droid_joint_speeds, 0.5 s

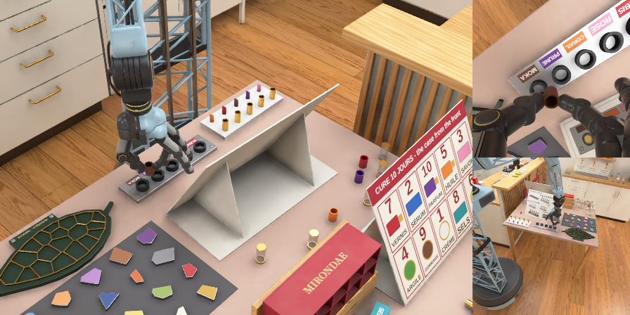R joints 60 63 11 96 -20 24 -93, 484 -515 932, 2 4 -100, 55 83 5, 16, tips 0 -21 175, 30 95 176, 0 19 178, -30 95 176. Torso joints 788. Base. Camera 1418 -1150 1982, -52 52 -68, 69 72 2

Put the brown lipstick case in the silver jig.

[0.04, 0.05, 0.01, -0.08, 0.00, 0.02, -0.02, 0.99, 0.000, 0.000, 0.000, 0.000, 0.000, 0.000, 0.000, 0.000, 0.000, 0.000, 0.000, 0.000, 0.000, 0.000, 0.000, 0.000]
